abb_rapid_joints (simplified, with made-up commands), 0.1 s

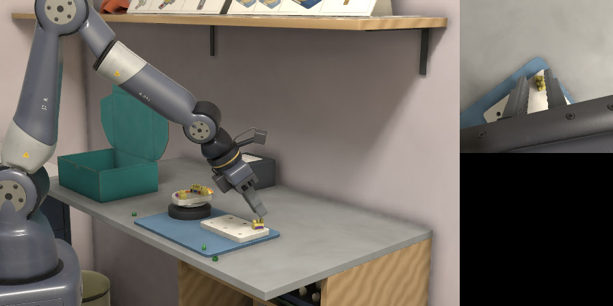R joints 14 23 103 19 24 151, 538 -90 65, 53 0 -85, 0 -100 0, 24. Torso joints 478. Camera 72 -1333 480, 30 93 -22, 95 -31 0
MoveAbsJ [14.1,23.0,102.7,18.7,24.2,150.8], v10, fine, tool0;
g_MoveTo 24.1;
Set_torso [478.3];

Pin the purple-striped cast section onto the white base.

MoveAbsJ [14.1,23.2,102.7,18.9,23.9,150.6], v10, fine, tool0;
